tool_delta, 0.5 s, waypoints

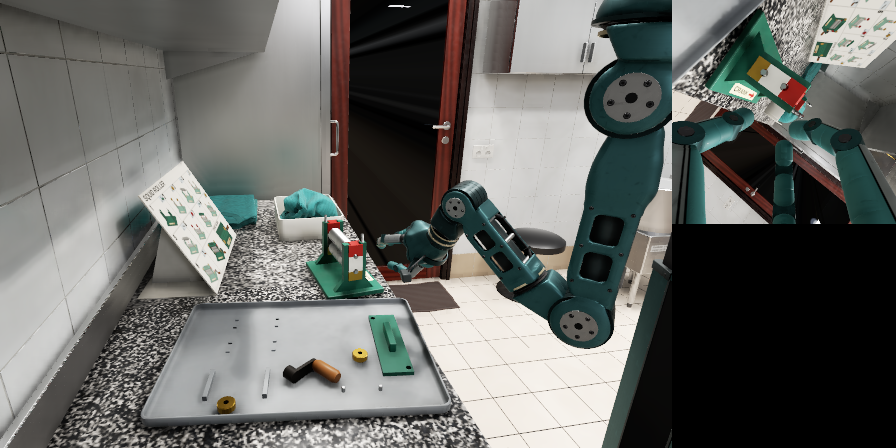R 121 359 866, -55 37 75, -24 -93 28, 31, tips 0 -42 153, 13 7 152, -13 7 153. Base. Camera 1358, 0 33 94, 100 -1 0

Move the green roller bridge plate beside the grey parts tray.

R489488502505469564501t500500500i500500500m500500500 B500500500
